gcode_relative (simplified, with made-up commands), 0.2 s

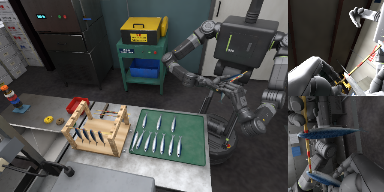R 305 29 278, -77 56 30, 24 70 -67, 8, tips 15 30 124, 15 61 125, 7 45 63, -10 43 56, -22 42 51. L 456 25 331, -40 -90 -17, 25 7 -97, 0, tips 15 -39 124, 21 -54 126, 3 -51 125, -13 -48 122, -28 -49 109. Base. Camera 1167 105 876, -57 -46 -68, -58 81 -7

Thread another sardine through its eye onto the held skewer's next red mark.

T1 G91 G1 X23.0 Y-8.6 Z0.2 A-0.4 B-0.2 C0.0 S0.0
